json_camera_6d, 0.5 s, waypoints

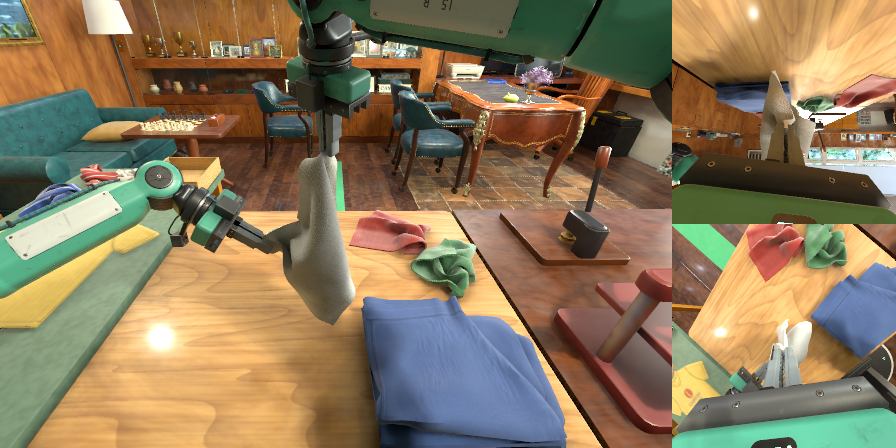R -11 -123 488, 1 68 73, 77 46 -44, 4. L -132 40 586, 82 51 26, 16 -64 75, 3. Base. Head 0 32. Camera 1322, 0 -85 -53
{"right": {"position": [-0.011, -0.123, 0.488], "rotation": [0.637, -0.568, 0.521, 0.771, 0.465, -0.436], "gripper": 0.004}, "left": {"position": [-0.132, 0.040, 0.586], "rotation": [-0.546, 0.580, 0.605, 0.156, -0.639, 0.753], "gripper": 0.003}, "base": [0.000, 0.000, 0.000], "head": [-0.001, 0.560]}

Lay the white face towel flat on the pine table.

{"right": {"position": [-0.020, -0.069, 0.504], "rotation": [0.934, -0.224, 0.277, 0.357, 0.580, -0.733], "gripper": 0.002}, "left": {"position": [-0.234, -0.027, 0.525], "rotation": [-0.922, 0.287, 0.261, 0.059, -0.562, 0.825], "gripper": 0.000}, "base": [0.000, 0.000, 0.000], "head": [-0.002, 0.560]}
